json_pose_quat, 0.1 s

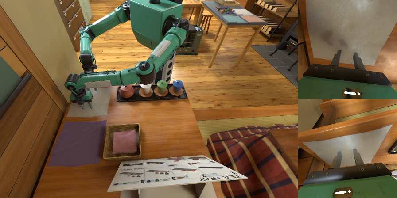R 651 -2 36, 30 35 -89, -75 66 0, 38. L 749 113 33, -1 0 -100, -76 65 1, 40. Base. Camera 837 745 725, -46 -45 -76, -72 69 2
{"right": {"position": [0.651, -0.002, 0.036], "rotation": [0.216, -0.402, 0.884, 0.100], "gripper": 0.038}, "left": {"position": [0.749, 0.113, 0.033], "rotation": [0.001, 0.417, -0.909, -0.003], "gripper": 0.040}, "base": [0.000, 0.000, 0.000]}

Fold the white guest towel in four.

{"right": {"position": [0.651, -0.002, 0.028], "rotation": [0.217, -0.401, 0.884, 0.100]}, "left": {"position": [0.749, 0.113, 0.025]}}
